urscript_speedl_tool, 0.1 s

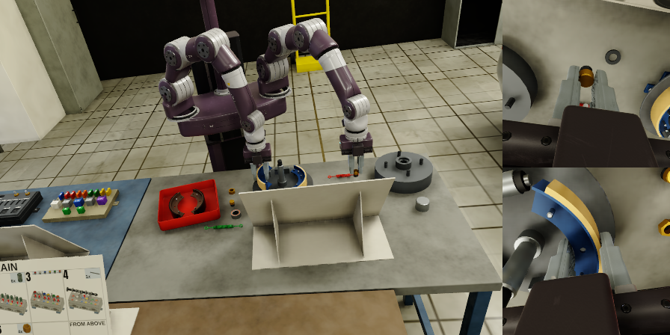R -84 816 1177, -1 100 0, -100 -1 5, 31. L 234 761 1070, 0 100 0, -100 0 6, 17. Base. Camera 1773, -8 55 83, 99 15 0

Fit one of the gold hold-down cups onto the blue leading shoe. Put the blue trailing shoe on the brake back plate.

speedl(in_tool([-0.001, 0.000, 0.017, 0.03, -0.01, 0.00]), a=5) # right
rq_move(198) # right
speedl(in_tool([0.000, 0.000, 0.000, 0.00, 0.00, 0.00]), a=5) # left
rq_move(255) # left
set_base([0.000, 0.000, 0.00])
